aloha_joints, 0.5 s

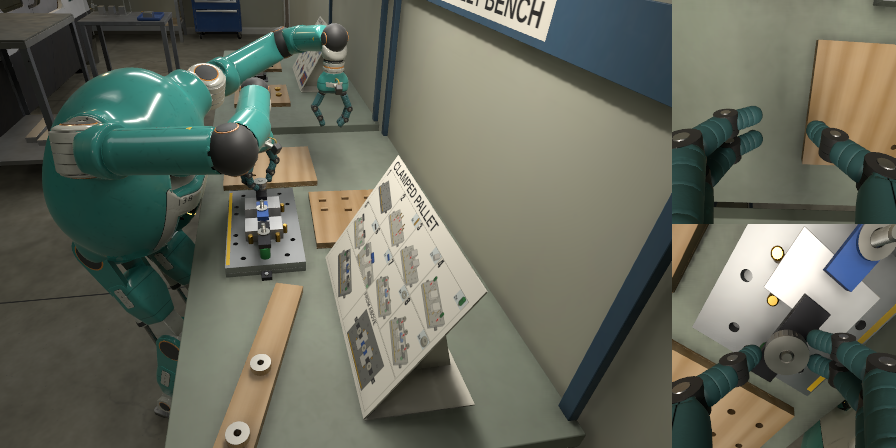R joints 118 27 -71 114 99 -90 -133, 306 73 93, -1 1 -100, -41 -91 0, 37, tips 0 -27 146, 12 27 147, -12 27 147. L joints 92 96 -48 114 -71 102 -109, 418 345 176, -1 0 -100, -90 -44 1, 36, tips 0 28 146, 12 -26 146, -12 -26 147. Torso joints 417. Base. Camera 769 -869 663, -21 80 -56, 96 28 3
[1.598, 1.674, -0.836, 1.981, -1.246, 1.779, -1.903, 0.29, 0.000, 0.028, 0.146, 0.012, -0.026, 0.146, -0.012, -0.026, 0.147, 2.055, 0.475, -1.240, 1.993, 1.720, -1.574, -2.327, 0.29, 0.000, -0.027, 0.146, 0.012, 0.027, 0.147, -0.012, 0.027, 0.147, 0.417, 0.000, 0.000, 0.000]

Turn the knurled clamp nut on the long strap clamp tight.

[1.599, 1.675, -0.836, 1.981, -1.246, 1.779, -1.903, 0.29, 0.000, 0.028, 0.146, 0.012, -0.026, 0.146, -0.012, -0.026, 0.147, 2.056, 0.477, -1.242, 1.995, 1.721, -1.572, -2.290, 0.09, 0.000, -0.004, 0.138, 0.012, 0.008, 0.142, -0.012, 0.008, 0.142, 0.417, 0.000, 0.000, 0.000]
